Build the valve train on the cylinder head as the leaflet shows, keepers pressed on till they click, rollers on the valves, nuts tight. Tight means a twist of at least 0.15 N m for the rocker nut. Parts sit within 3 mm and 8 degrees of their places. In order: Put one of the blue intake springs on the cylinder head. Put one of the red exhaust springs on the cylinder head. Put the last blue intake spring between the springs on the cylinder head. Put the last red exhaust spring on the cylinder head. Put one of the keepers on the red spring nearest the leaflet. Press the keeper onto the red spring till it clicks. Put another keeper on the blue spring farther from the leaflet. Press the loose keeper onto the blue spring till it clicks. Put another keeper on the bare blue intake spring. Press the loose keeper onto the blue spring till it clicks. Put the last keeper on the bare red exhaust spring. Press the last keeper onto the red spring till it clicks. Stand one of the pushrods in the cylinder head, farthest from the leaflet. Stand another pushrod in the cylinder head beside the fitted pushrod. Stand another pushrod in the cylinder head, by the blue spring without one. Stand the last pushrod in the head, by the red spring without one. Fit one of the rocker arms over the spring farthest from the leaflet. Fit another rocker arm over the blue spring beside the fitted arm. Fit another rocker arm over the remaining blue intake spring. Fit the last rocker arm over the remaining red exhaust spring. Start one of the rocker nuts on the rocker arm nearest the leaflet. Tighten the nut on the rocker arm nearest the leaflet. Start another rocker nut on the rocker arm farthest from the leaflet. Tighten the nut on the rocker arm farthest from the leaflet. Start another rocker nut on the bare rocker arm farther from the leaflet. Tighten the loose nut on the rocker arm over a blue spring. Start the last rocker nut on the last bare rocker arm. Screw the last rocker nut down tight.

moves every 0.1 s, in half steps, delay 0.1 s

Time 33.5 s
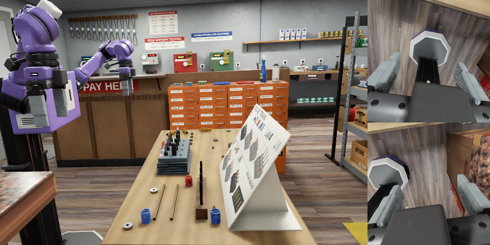C514 R419535410500600500499500400094e377470482 L430543582500600500500500400094e390486656

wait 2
Re503492501 L500502500e503496501
R500502500e504484499 Le504490502
Re507476500 Le507482503
Re509468499 Le509476503
Re511464498 Le511472505
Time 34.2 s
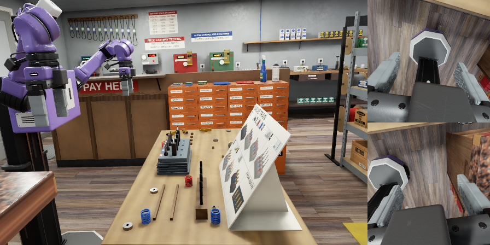C514 R419535410500600500499500400094e378467482 L430544582500600500500500400094e391484657

Re511460498 Le512470504
Re512458497 Le512468504
Re512458497 Le514468503
Re512460497 Le512468504
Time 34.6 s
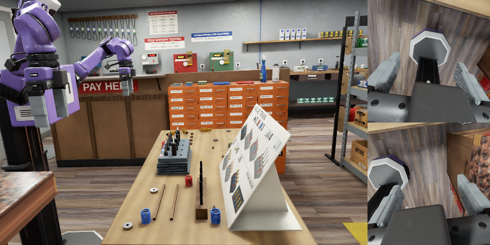C514 R419535410500600500499500400094e380460481 L430544582500600500499500400094e393479657

Re511464495 Le511472502
R500498500e509470496 Le508476502
Re508476497 L500498500e507482503
R500496500 Le504488502
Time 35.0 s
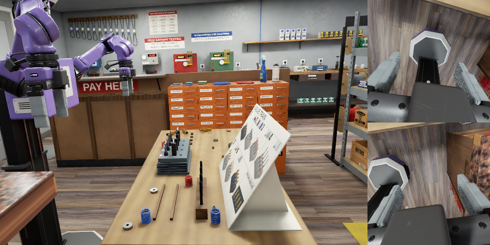C514 R419536410500600500499500400094e381456481 L430544582500600500499500400094e395475657

hold
hold
hold
hold
Le489478491
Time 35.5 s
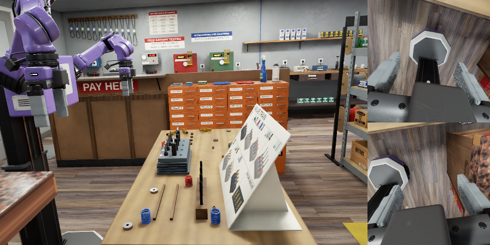C514 R419535410500600500499500400094e382454481 L430544582500600500499500400094e395474657

Le477454477
Le465432463
Le458426456
Le455426448
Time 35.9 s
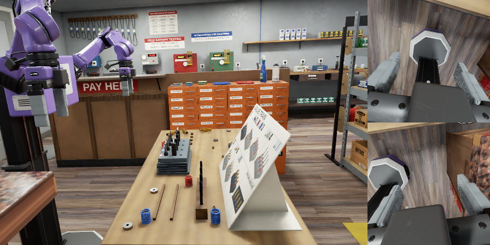C514 R419535410500600500499500400094e382454481 L430544582500600500499500400094e392468654

Le451430442
Le459446450
L501498502
hold
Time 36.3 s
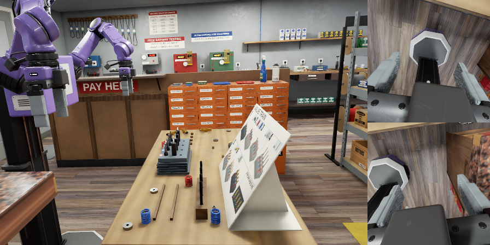C514 R419535410500600500499500400094e382454481 L430544582500600500500500400094e384455644

hold
hold
hold
hold
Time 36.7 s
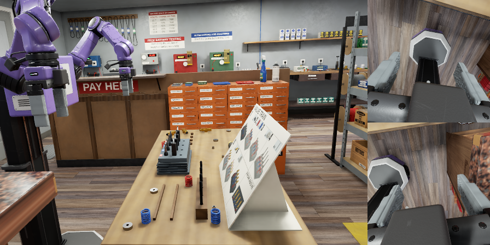C514 R419535410500600500499500400094e382454481 L430543582500600500499500400094e384455644

R501502502
R506508508502500503500e498500494
R520518523505500507500e497502485
R537528540508498509500e492504474
R557536555508496512500e490508463
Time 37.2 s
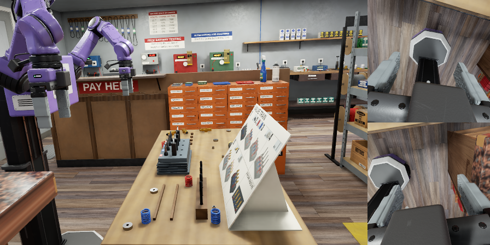C514 R421538413497600502500502400094e381454479 L430543582500600500499500400094e384455644

R573534569508496512500e487510456
R588522576504496509500e484512448
R596504577499498503500e481514447
R600486572494500495500e480514449
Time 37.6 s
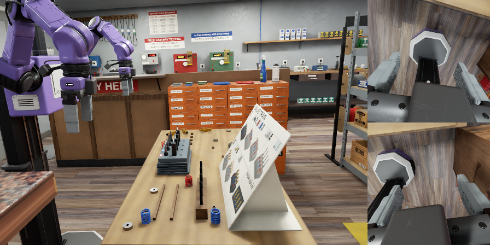C514 R435542425491599505502505400094e379456471 L430543582500600500499500400094e384455644

R594470564492502488500e480514456
R583460550493504486500e481512462
R562462535495504486500e485510471
R539474522498504489500e489506481
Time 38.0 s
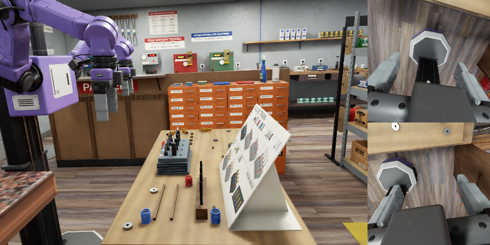C514 R449537434497600501500501400094e376458465 L430543582500600500499500400094e384455644

R518486509498502494500
hold
hold
hold
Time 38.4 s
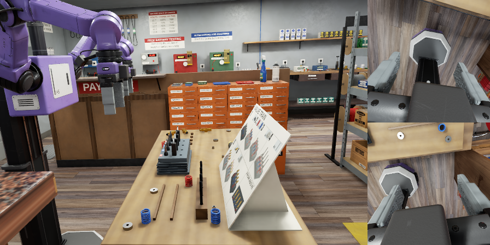C514 R452535435500600500499500400094e376459463 L430543582500600500499500400094e384455644

R487500509
R469500519
R443500534
R424498545
R426498543
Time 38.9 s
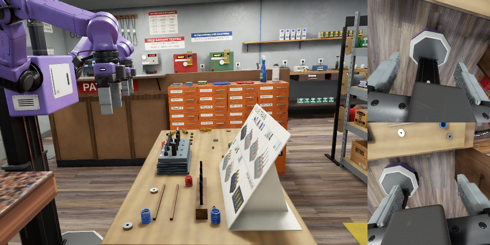C514 R446535438500600500499500400094e369454465 L430544582500600500499500400094e384455644

R440498536
R464500522500500500500
hold
hold
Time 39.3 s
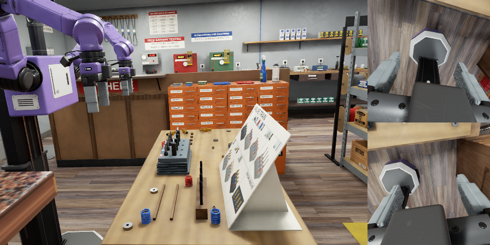C514 R437535444501600500499500400094e361450467 L429543582500600500499500400094e384455644

hold
hold
hold
hold
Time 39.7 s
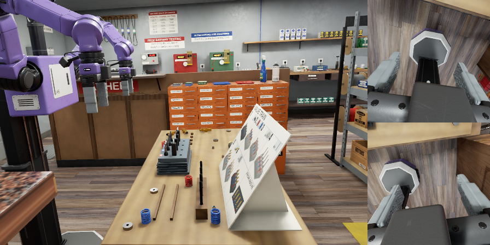C514 R436535444500600500499500400094e361450467 L430543582500600500499500400094e384455644

B501500499
B505500490
B512500474
R501500497 B520499455
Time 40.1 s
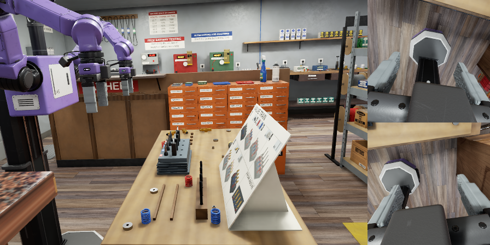C514 R435535443500600500498500400094e361450466 L431543581500600500498500400094e388455642

L504502495 B527499442
R503504493 B531498434
B531498434
L501500497 B528498440
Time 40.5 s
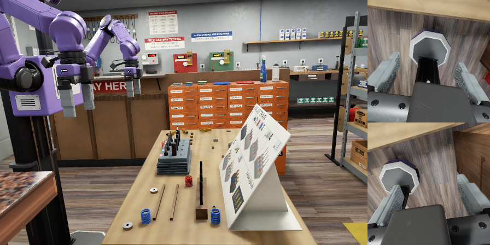C514 R425535424500600500481500402094e354450460 L444544561500600500481500402094e413455629

R496498501 B522499454
B514499470
R498496504 L496498505 B507500490
R500496507 L496498508 B510500510
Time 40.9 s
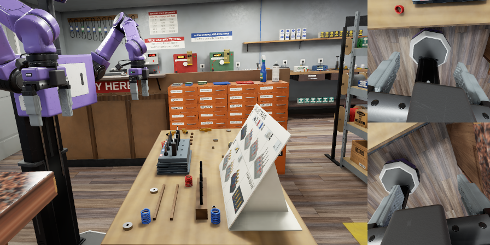C514 R416535412500600500469500405094e351450458 L451544546500600500470500405094e426455619

B520500530
L506502505 B533501547
R517506500 L516506502 B543502561
R519506499 B550503569
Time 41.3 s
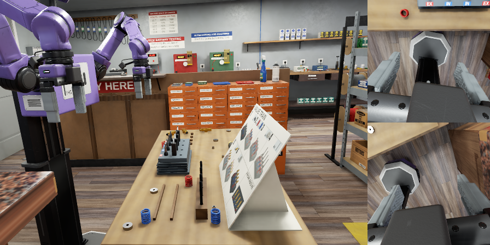C514 R437534418501600500478500402094e375450456 L459543554501600500479500402094e430455626

B551503570
B548503566
B542502556
B532501542
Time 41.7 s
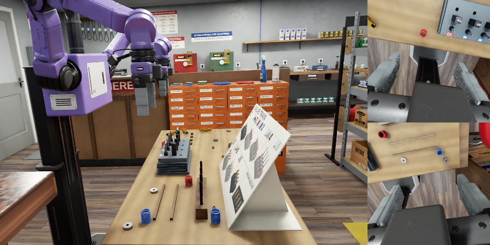C514 R485536434500600500498500400094e413450459 L480544572500600500498500400094e435455636

R492498498 B519501525
hold
R488498493 L491496494
hold
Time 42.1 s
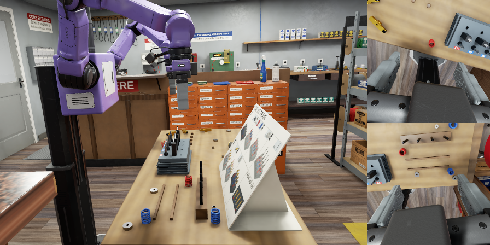C514 R499536442500600500504500400094e422450461 L486544579500600500504500400094e436455639

hold
hold
hold
hold
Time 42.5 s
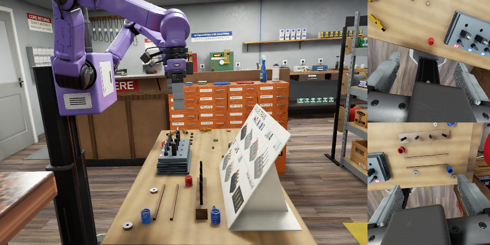C514 R497535441500600500504500400094e421450461 L484543578500600500504500400094e436455638

hold
hold
R491514494 L493518497
R485532488500498500460 L491544497500502500460
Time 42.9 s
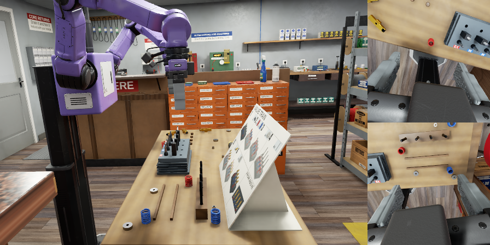C514 R497535441500600500504500400094e421450461 L484543578500600500504500400094e436455638

R471562476500498500460 L481580494500504500460
R460584467502496499460e506506491 L473608489500506500460e539522479
R449602457e521504505 L467626486500508500500e546528468
R444608453500496500500e536506514 L464636486500508500500e554532458
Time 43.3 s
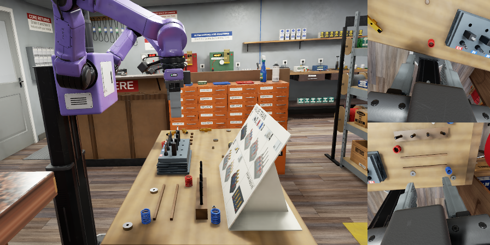C514 R493546437500600500505500400046e422451459 L481557577500600500502500400046e442459635

R444610453e532514497 L463638489499508498500e557540452
R445610455498496501500 L463640489499508498500e558544443
R446612457500496500500 L465638488499508498500e557550435
R445612455500496500500 L465632485500508500500e555554428
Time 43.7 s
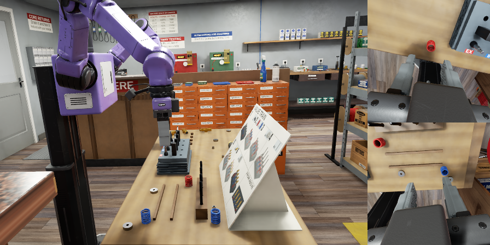C514 R484564429500600500507500400046e427455456 L476580575500600500497500400046e452466626

R445614455500496500500 L472608488e544550436
R447614458 L480580492e531538453
R451614463497496499500 L491546497497502499500e515522473
R456608467 Le507510488
